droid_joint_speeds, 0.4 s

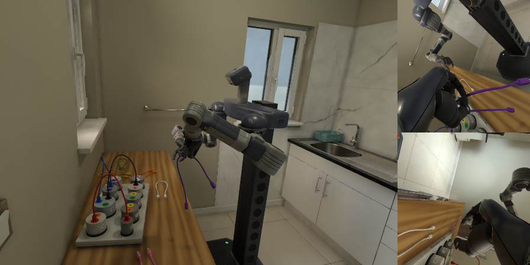R joints 99 46 -90 115 110 -85 -138, 346 -160 982, 60 58 -55, -69 72 0, 19, tips 15 23 124, 15 70 125, 7 43 74, -10 40 66, -21 39 60. L joints 68 95 -63 82 135 -111 -96, 394 290 1170, 21 -15 -97, 57 82 0, 0, tips 18 -39 107, 19 -53 109, 6 -45 62, -10 -43 56, -22 -42 51. Torso joints 597. Base. Camera 643 1099 1504, -31 -92 -26, -95 30 6

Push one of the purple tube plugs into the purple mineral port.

[0.00, 0.00, 0.00, 0.01, 0.00, 0.00, 0.01, 0.81, 0.000, 0.000, 0.000, 0.000, 0.000, 0.000, 0.000, 0.000, 0.000, 0.000, 0.000, 0.000, 0.000, 0.000, 0.000, 0.01, 0.00, 0.00, 0.00, 0.00, 0.00, 0.00, 1.00, 0.000, 0.000, 0.000, 0.000, 0.000, 0.000, 0.000, 0.000, 0.000, 0.000, 0.000, 0.000, 0.000, 0.000, 0.000, 0.000, 0.001, -0.001, -0.001]
